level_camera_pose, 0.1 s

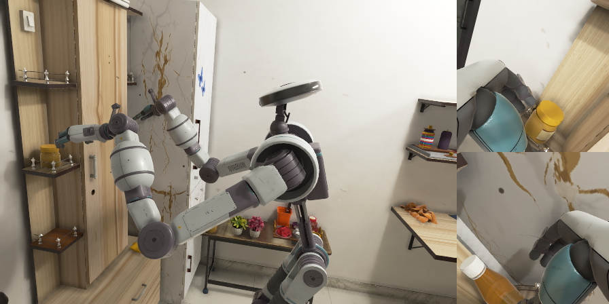R -495 281 1689, -83 54 12, 14 0 99, 67, tips 21 15 153, 30 102 155, 6 102 154. L -597 314 1158, -58 53 62, 75 5 65, 75, tips 21 -11 153, 30 -106 154, 6 -106 155. Base. Camera 1629, 2 26 97, 100 -8 0
R376570672417554512514500599067t500500500i500500500m500500500 L351578539442553562575505565075t500500500i500500500m500500500 B500500500

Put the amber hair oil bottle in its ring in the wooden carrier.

R368572675419557514516500599076t500495500i500504500m500505500 L340579538455560566585506552087t500506500i500495500m500495500
